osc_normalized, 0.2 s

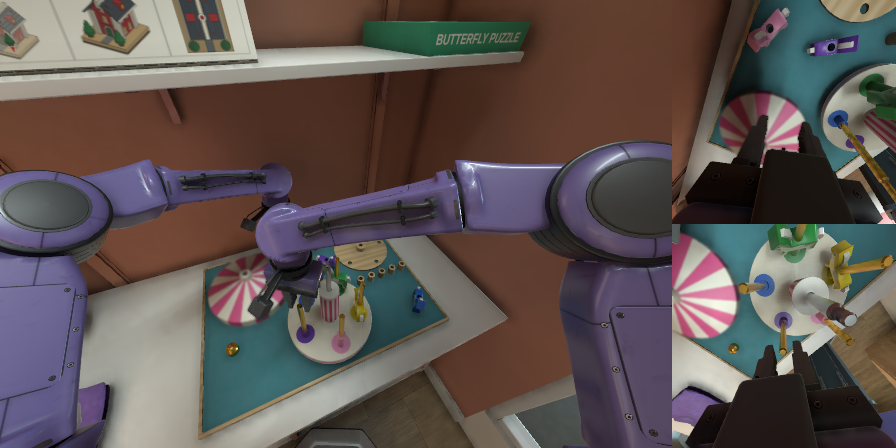R 372 82 987, 1 1 -100, -21 -98 -1, 25. L 577 167 942, -3 4 -100, -72 -69 -1, 45. Base. Camera 133 2 1426, 74 2 -67, 2 -100 0

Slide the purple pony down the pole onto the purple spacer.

[-0.023, -0.153, 0.060, 0.000, 0.000, 0.000, 0.46, 0.033, -0.258, -0.082, 0.020, 0.015, -0.544, 0.03, 0.000, 0.000, 0.000]
